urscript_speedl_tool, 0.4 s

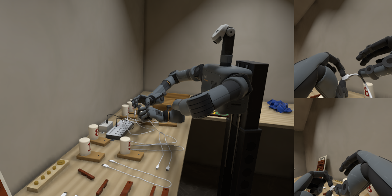R -30 389 1226, -18 38 -91, -83 -55 -7, 34, tips 17 22 124, 26 72 125, 6 72 124, -13 40 66. L -36 426 1167, -85 47 22, 52 69 50, 1, tips 16 -33 107, 25 -56 109, 6 -45 64, -14 -43 56. Base. Camera 607, 1 26 97, 100 -3 0

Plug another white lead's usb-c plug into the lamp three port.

speedl(in_tool([-0.025, -0.023, 0.050, 0.00, 0.00, 0.00]), a=5) # right
rq_move(164) # right
set_thumb([0.000, 0.000, 0.000]) # right
set_index([0.000, 0.000, 0.000]) # right
set_middle([0.000, 0.000, 0.000]) # right
set_ring([0.000, 0.000, 0.000]) # right
speedl(in_tool([-0.001, 0.000, 0.001, 0.00, 0.00, 0.00]), a=5) # left
rq_move(255) # left
set_thumb([0.000, 0.005, 0.005]) # left
set_index([0.000, -0.006, 0.003]) # left
set_middle([0.000, 0.000, -0.002]) # left
set_ring([0.000, 0.000, 0.000]) # left
set_base([0.000, 0.000, 0.000])
